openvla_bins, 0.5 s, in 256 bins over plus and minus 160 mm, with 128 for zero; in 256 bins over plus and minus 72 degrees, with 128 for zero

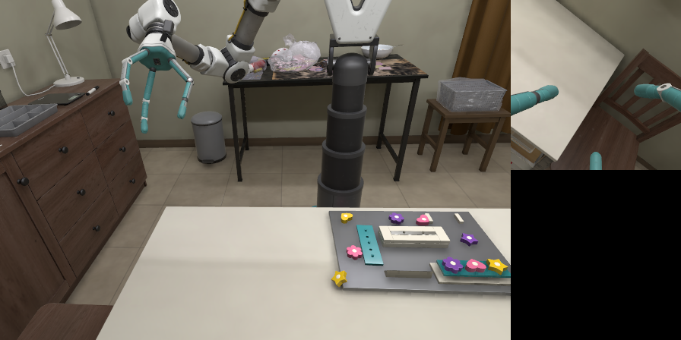R -215 -115 652, 6 92 -40, -100 4 -6, 105, tips 0 -58 200, 52 30 200, -52 30 200. Camera 467, -6 -85 -52

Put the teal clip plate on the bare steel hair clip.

177 176 93 131 132 123 93 128 140 128 115 121 128 140 121 128
